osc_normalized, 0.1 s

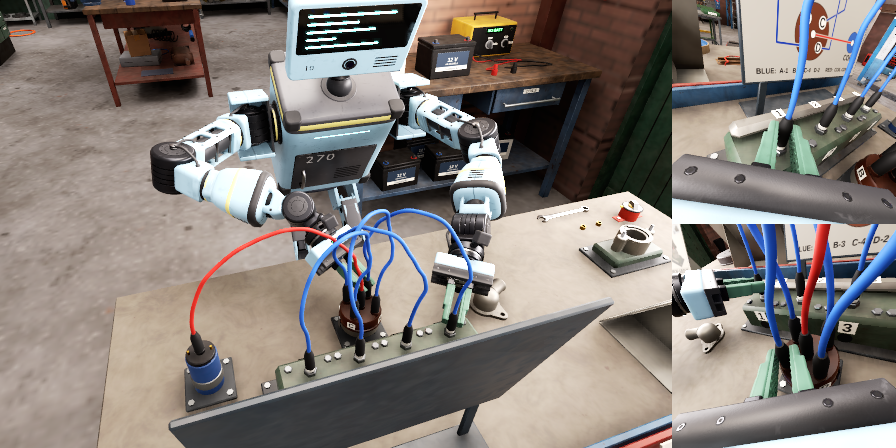R 683 -115 102, 76 45 -47, 51 -86 -1, 15. L 821 7 114, 76 -58 -29, -61 -79 0, 16. Camera 1239 -351 717, -76 24 -61, 30 96 0

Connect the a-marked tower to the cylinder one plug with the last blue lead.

[0.000, 0.000, 0.000, 0.000, 0.000, 0.000, 0.45, 0.000, 0.000, 0.000, 0.000, 0.000, 0.000, 0.54]
